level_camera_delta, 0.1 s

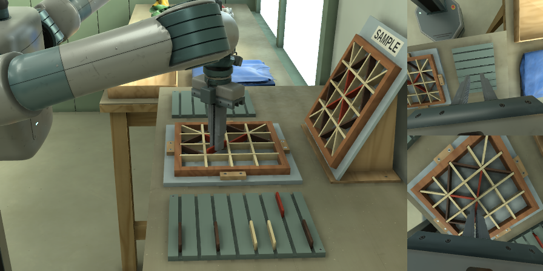R 35 571 1141, 0 100 0, 74 0 -68, 5. L 9 446 1501, 0 100 0, -4 0 100, 30. Camera 602, 0 43 90, 100 0 0

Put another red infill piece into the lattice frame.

R499513500500500500495 L500500500
